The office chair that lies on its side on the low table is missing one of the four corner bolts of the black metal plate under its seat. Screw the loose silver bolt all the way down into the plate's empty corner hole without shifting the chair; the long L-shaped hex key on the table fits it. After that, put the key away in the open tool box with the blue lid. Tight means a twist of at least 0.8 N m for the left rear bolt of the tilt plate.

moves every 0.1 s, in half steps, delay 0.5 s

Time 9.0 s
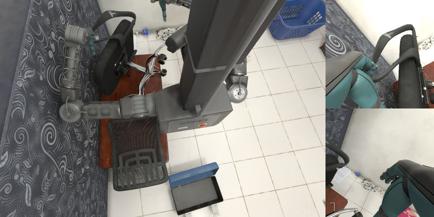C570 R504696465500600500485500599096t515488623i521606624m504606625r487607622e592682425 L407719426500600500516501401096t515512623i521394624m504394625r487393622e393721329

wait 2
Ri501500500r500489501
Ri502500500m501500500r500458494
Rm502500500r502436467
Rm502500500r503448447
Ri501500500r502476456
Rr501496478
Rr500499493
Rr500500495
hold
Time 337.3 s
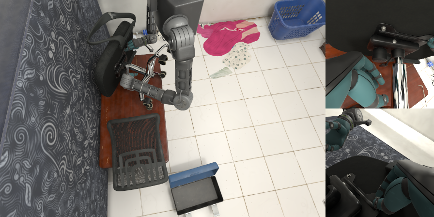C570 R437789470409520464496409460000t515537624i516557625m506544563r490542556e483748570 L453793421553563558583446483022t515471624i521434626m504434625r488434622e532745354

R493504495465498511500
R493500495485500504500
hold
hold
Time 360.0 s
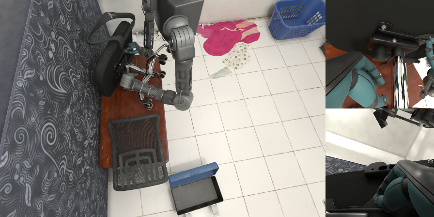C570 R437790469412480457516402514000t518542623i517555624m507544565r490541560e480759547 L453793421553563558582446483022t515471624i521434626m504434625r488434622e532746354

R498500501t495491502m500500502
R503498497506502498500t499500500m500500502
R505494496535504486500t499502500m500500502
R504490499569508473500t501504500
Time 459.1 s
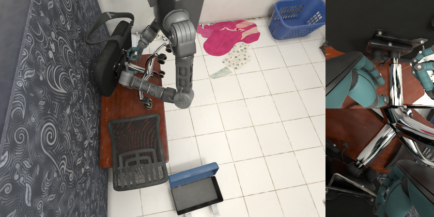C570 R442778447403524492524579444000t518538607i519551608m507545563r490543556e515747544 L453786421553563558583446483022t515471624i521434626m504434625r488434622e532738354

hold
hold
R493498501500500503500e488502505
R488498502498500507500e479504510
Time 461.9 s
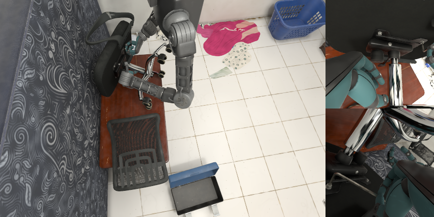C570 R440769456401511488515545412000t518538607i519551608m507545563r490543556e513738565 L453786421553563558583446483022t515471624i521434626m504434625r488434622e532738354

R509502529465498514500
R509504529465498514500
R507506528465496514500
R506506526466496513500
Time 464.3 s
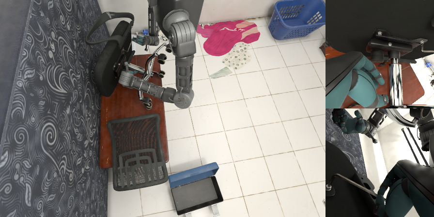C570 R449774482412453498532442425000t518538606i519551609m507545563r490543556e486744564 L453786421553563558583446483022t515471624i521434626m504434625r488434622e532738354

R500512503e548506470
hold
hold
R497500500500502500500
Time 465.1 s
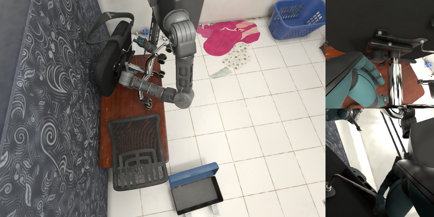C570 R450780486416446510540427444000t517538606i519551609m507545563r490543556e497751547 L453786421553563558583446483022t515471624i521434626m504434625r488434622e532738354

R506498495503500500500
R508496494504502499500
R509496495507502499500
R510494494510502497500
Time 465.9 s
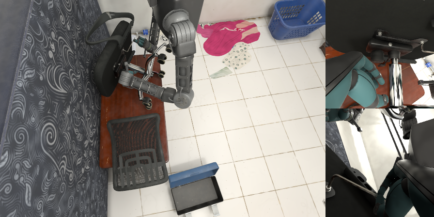C570 R450779485416446510540428443000t518538606i519551609m507545563r490543556e497751547 L453786421553563558583446483022t515471624i521434626m504434625r488434622e532738354

R503478485534502487500e482470559
R500478482534502487500e479470556
R496480480534504487500t503519484i503486491e477472551
R496482480535504489500e476472546
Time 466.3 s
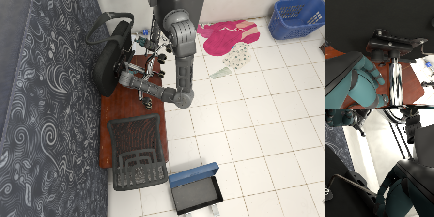C570 R452777483415448506537433435000t518538606i519551609m507545563r490543556e498749553 L453786421553563558583446483022t515471624i521434626m504434625r488434622e532738354

R496482480534502487500
R493482480532502489500
R492484478531502487500
R492486478532502489500
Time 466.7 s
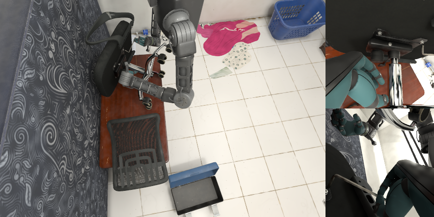C570 R452773479411455497529447421000t518538606i519551609m507545563r490543556e494743565 L453786421553563558583446483022t515471624i521434626m504434625r488434622e532738354

R491488476534502487500
R491490476534504487500
R492490475531504487500
R496494483519502492500
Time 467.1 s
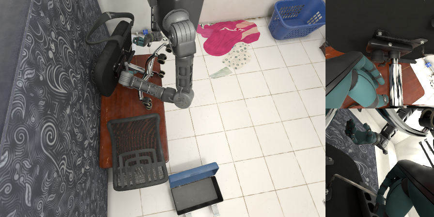C570 R451770475407464490523465409000t518538606i519551609m507545563r490543556e492737573 L453786421553563558583446483022t515471624i521434626m504434625r488434622e532738354

hold
hold
hold
R497498490515500496500
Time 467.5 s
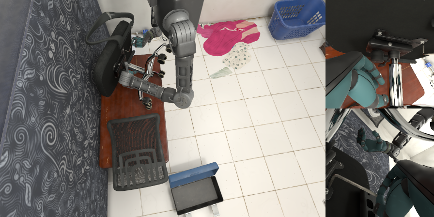C570 R449768470404475485519485403000t518538606i519551609m507545563r490543556e494733578 L453786421553563558583446483022t515471624i521434626m504434625r488434622e532738354

R493496480526502491500
R491496474532504489500
R491498474532504489500
R493500472534504487500e585500468
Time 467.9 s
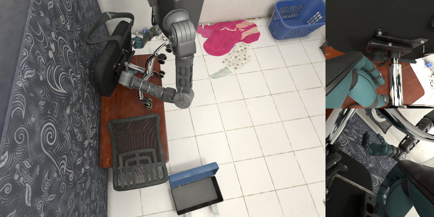C570 R448767468403480484517493402000t518538606i519551609m507545563r490543556e496732578 L453786421553563558583446483022t515471624i521434626m504434625r488434622e532738354

R493502472534504487500e607498450
R492504475532502489500e626492429
R491504476529502491500e630484409
R488500479525504495500e562500440
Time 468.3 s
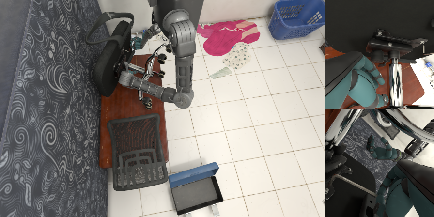C570 R447767465402487484516506401000t518538606i519551609m507545563r490543556e501731578 L453786421553563558583446483022t515471624i521434626m504434625r488434622e532738354

R492504481525502495500e478524487
R493510485526500494500e451532504
R496514485529500491500e464530491
R500514479530500493500t502518485
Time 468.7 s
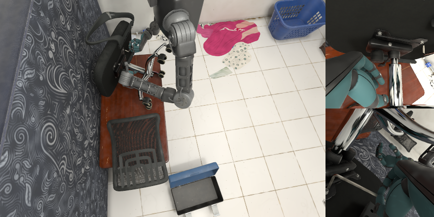C570 R445768459401499485515528405000t518538606i519551609m507545563r490543556e521731568 L453786421553563558583446483022t515471624i521434626m504434625r488434622e532738354

R501516473533498493500
R496518477533498493500
R493518480536500493500
R493520482536500493500
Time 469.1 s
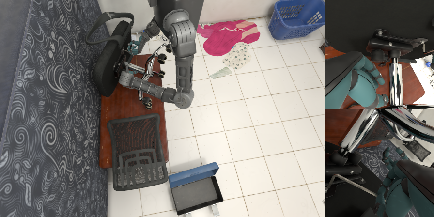C570 R443769455401506487514543411000t518538606i519551609m507545563r490543556e525734561 L453786421552563558583446483022t515471624i521434626m504434625r488434622e532738354

R495520481535498492500
R493522482535496492500e479526453
R493522485535498492500e466528456
R494522487533498493500e454530460
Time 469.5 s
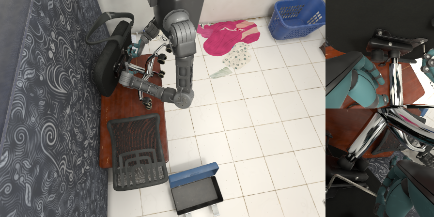C570 R442773450402514489517563424000t518538606i519551609m507545563r490543556e518742553 L453786421553563558583446483022t515471624i521434626m504434625r488434622e532738354

R497516490526498494500e460522471
hold
R500502500
hold
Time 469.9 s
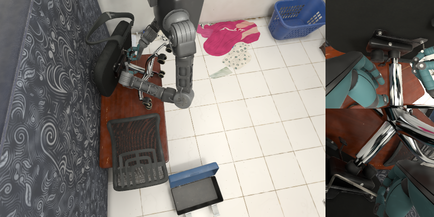C570 R441777447402521492521577440000t518538606i519551609m507545563r490543556e516746546 L453786421553563557583446483022t515471624i521434626m504434625r488434622e532738354

hold
R498500501499500496500
R495500504498500491500e485504504
R494500505498500491500e474506506
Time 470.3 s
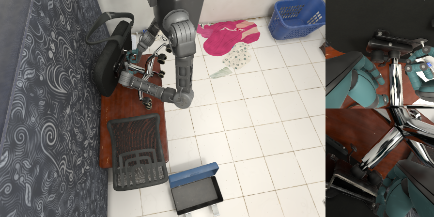C570 R440780445403525495525586455000t518538606i519551609m507545563r490543556e508750540 L453786421553563557583446483022t515471624i521434626m504434625r488434622e532738354

R493498504e471506509
R494498502i503485490e478504505
R496500501
hold
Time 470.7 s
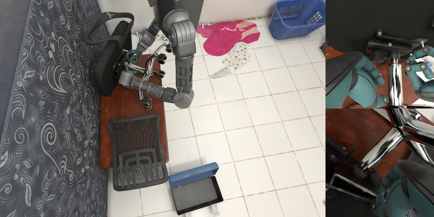C570 R440781445404526495526586455000t518538606i519551609m507545563r490543556e509750540 L453786421553563558583446483022t515471624i521434626m504434625r488434622e532738354

R498500504
R498500504
R497500505499502498500
R495498507496506498500
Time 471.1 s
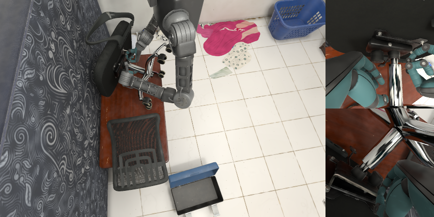C570 R439781446405530495529584454000t518538606i519551609m507545563r490543556e504751541 L453786421553563558583446483022t515471624i521434626m504434625r488434622e532738354

R492494506490508498500
R492490509484508500500
R492486509482506500500
R493482514476508502500
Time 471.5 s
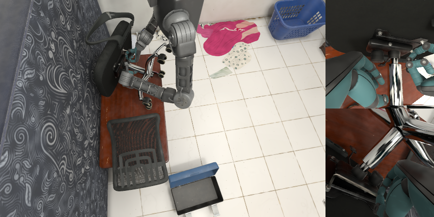C570 R439781447405530495529584454000t518538606i519551609m507545563r490543556e503751542 L453786421553563558583446483022t515471624i521434626m504434625r488434622e532738354

R494478518467508501500
R498476523463506505500
R502478524464502510500
R506482526465500511500
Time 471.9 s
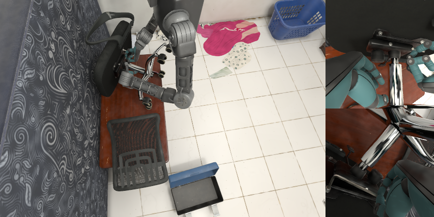C570 R438779447405531497528580447000t517538606i519551609m507545563r490543556e504751543 L453786421553563558583446483022t515471624i521434626m504434625r488434622e532738354

R509484526466498513500
R509486529466496513500
R509486529465496514500
R506488529466498513500
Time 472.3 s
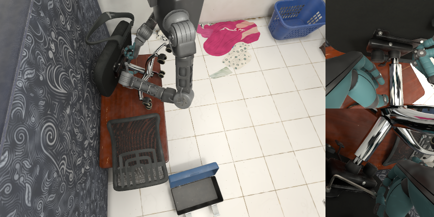C570 R437775449404529495524568431000t517538606i519551609m507545563r490543556e506748551 L453786421553563558583446483022t515471624i521434626m504434625r488434622e532738354

R506492526469498513500
R506496523473498512500e560462507
R506498523476496509500e523472518
R504500520478496508500e470488536
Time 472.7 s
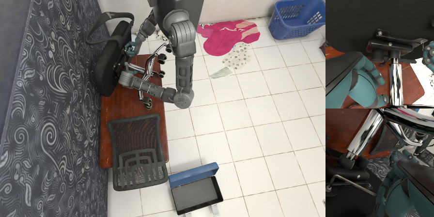C570 R439771454403519488520551416000t517538606i519551609m507545563r490543556e510740563 L453786421553563558583446483022t515471624i521434626m504434625r488434622e532738354

R505500519478498508500
R505500522475498511500
R506500526471496512500t503518486
R507502530466496513500
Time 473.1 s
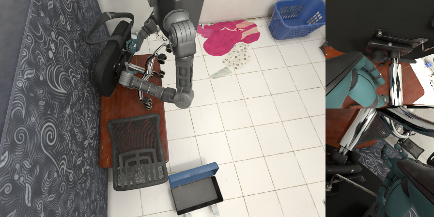C570 R441768458402508483518533407000t517538606i519551609m507545563r490543556e521732567 L453786421553563558582446483022t515471624i521434626m504434625r488434622e532738354

R507504530463498512500
R509506529463498512500
R507508528465496514500
R506510529466496513500
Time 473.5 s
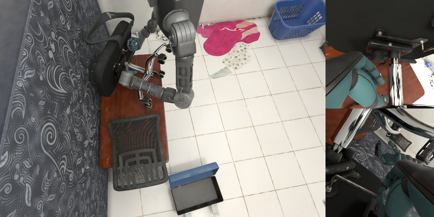C570 R443768462402499480519519404000t517538606i519551609m507545563r490543556e510730576 L453786421553563558583446483022t515471624i521434626m504434625r488434622e532738354

R506512529466496513500
R506514526465498511500
R505514525463498512500
R505516525465498514500
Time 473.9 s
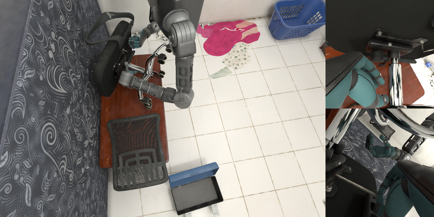C570 R445767468403486480521497402000t517538606i519551609m507545563r490543556e494730581 L453786421553563558583446483022t515471624i521434626m504434625r488434622e532738354

R504518523465498514500
R505520522466498513500
R504520520465496511500
R503520519465496511500
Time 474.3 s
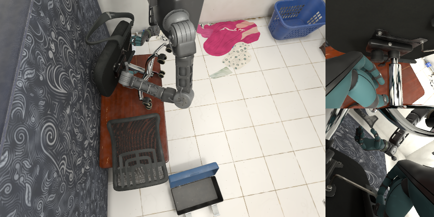C570 R447769474406473482525476406000t517538606i519551609m507545563r490543556e489732579 L453786421553563558583446483022t515471624i521434626m504434625r488434622e532738354

R501522517463498512500
R503524516465500514500
R503524513465498511500
R501524510468498511500e509532435
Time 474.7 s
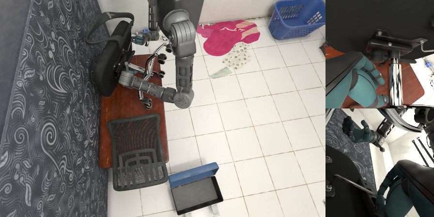C570 R448771479409460488531456415000t517538606i519551609m507545563r490543556e488738572 L453786421553563558583446483022t515471624i521434626m504434625r488434622e532738354

R498520507469498510500e539530428
R500518506475500508500e564522430
R500512503e549512456
hold
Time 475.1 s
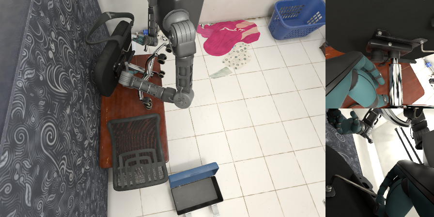C570 R449775483413451496537440429000t517538606i519551609m507545563r490543556e487745562 L453786421553563558583446483022t515471624i521434626m504434625r488434622e532738354

hold
hold
hold
R503500497
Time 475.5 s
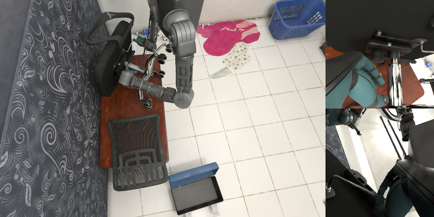C570 R450780486417444505544429444000t517538606i519551609m507545563r490543556e495751548 L453786421553563558582446483022t515471624i521434626m504434625r488434622e532738354

R506500498503500500500e495498507
R509498495504500499500e492496512
R509496495506500498500e493496514
R509494492509502495500e501492517
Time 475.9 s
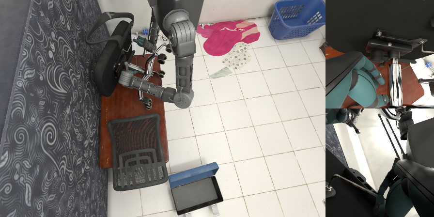C570 R450780486417445506544429444000t517538606i519551609m507545563r490543556e496751548 L453786422553563558583446483022t515471624i521434626m504434625r488434622e532738354

R508492491513502494500e505490527
R504484489520502493500e500482544
R501478489529502491500e492476559
R500476487532502489500e483470564
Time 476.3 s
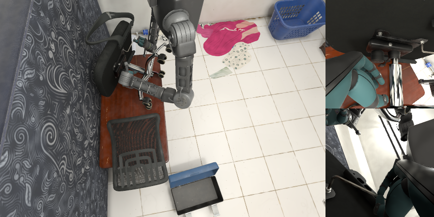C570 R451780485417445505543430443000t517538606i519551609m507545563r490543556e495750549 L453786421553563558583446483022t515471624i521434626m504434625r488434622e532738354

R500478484532504489500e479470559
R497478481534504490500e477468553
R499478480535502489500e478468552
R496480480534502487500e484468547
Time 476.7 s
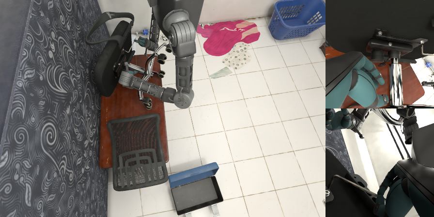C570 R452778483415448501540434436000t517538606i519551609m507545563r490543556e495748554 L453786421553563558583446483022t515471624i521434626m504434625r488434622e532738354

R496482480534502487500
R493482480532502489500t503518487i503485489
R492484478532502489500
R492486478532504489500
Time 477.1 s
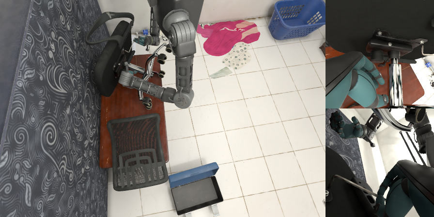C570 R451773479411456491533450420000t517538606i519551609m507545563r490543556e491740569 L453786421553563558583446483022t515471624i521434626m504434625r488434622e532738354

R491488476532504489500
R492490475534502487500
R493490472534502487500
R491492474534504487500
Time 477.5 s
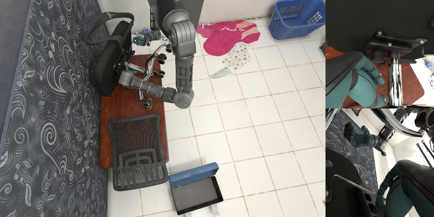C570 R450770475407466485528465410000t517538606i519551609m507545563r490543556e490736575 L453786421553563558583446483022t515471624i521434626m504434625r488434622e532738354

R491494474532504489500
R491496474532502489500
R491498474532502489500e571498482
R491500474534504487500e594500466
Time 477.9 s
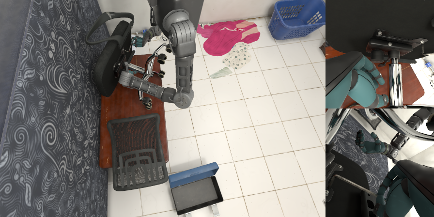C570 R449768470404477481523485404000t517538606i519551608m507545563r490543556e492732579 L453786421553563558583446483022t515471624i521434626m504434625r488434622e532738354

R494502474532504489500e612500450
R495502478526502491500e609496440
R494502484519500495500
R495504491517502496500e585488439
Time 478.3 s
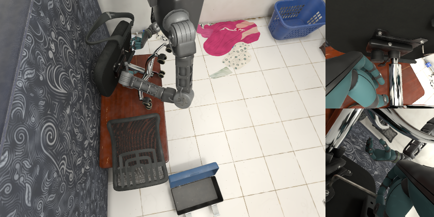C570 R447768465403490480520506402000t517538606i519551608m507545563r490543556e499730579 L453786421553563558583446483022t515471624i521434626m504434625r488434622e532738354

R495506491517502496500e577488436
R493500485516502494500e530502462
R492500478522502495500e444536508
R492510475530500493500
